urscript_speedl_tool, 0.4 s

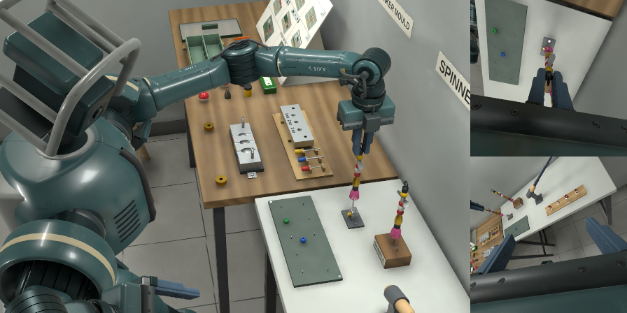R -74 661 431, 69 65 33, 6 40 -91, 110. L 258 829 1023, 1 100 0, 98 0 19, 12. Base. Camera 1044, -2 64 77, 100 3 0

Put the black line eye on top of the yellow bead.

speedl(in_tool([0.000, 0.000, 0.000, 0.00, 0.00, 0.00]), a=5) # right
rq_move(0) # right
speedl(in_tool([0.000, 0.000, 0.000, 0.00, 0.00, 0.61]), a=5) # left
rq_move(255) # left
set_base([0.000, 0.000, 0.000])
